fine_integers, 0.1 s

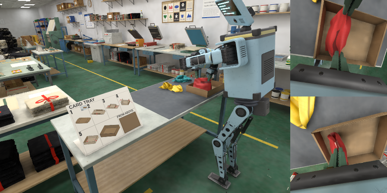R 426 -40 943, -17 0 -99, 0 -100 0, 3. L 296 -39 943, 27 -8 -96, -3 -100 7, 3. Base. Camera -527 1404 1474, 71 -58 -40, -65 -76 -5
42568,-4034,94319,31287,-49,-2696,328,29629,-3944,94333,30384,-243,4129,308,0,0,0

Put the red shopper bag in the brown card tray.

42661,-7534,91818,31301,-52,-2691,7,29642,-7500,91932,30344,-265,4153,0,-1,-17,0
